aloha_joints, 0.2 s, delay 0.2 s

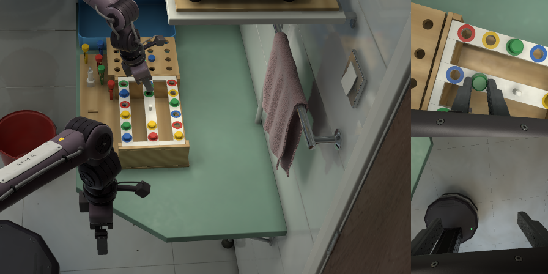R joints 140 61 -133 117 -82 20 138, 420 -309 1063, 0 0 -100, 0 -100 0, 110. L joints 80 58 -98 95 -60 -22 135, 553 311 876, 33 8 -94, 21 -98 -1, 21. Torso joints 759. Base. Camera 446 -1114 2317, 14 64 -76, 99 -10 9
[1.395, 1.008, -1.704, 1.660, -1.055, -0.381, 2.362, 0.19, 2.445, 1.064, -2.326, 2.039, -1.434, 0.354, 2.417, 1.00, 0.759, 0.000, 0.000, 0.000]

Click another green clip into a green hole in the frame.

[1.331, 0.982, -1.721, 1.608, -0.969, -0.399, 2.320, 0.00, 2.442, 1.060, -2.326, 2.034, -1.431, 0.355, 2.417, 1.00, 0.759, 0.000, 0.000, 0.000]
